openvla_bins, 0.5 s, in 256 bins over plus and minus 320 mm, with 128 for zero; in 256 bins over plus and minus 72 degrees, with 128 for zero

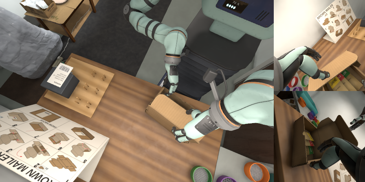R 131 -14 596, -22 55 81, 13 83 -54, 43, tips 13 12 105, 17 67 105, 3 68 105. L 133 89 391, -6 5 100, 62 -78 8, 50, tips 13 -8 105, 18 -71 105, 4 -71 106. Base. Camera 662, -2 -34 -94

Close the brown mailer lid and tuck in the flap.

117 123 136 119 123 73 159 128 127 128 128 129 128 128 129 128 123 128 129 130 128 123 159 128 128 128 128 128 128 128 128 128 128 128 128
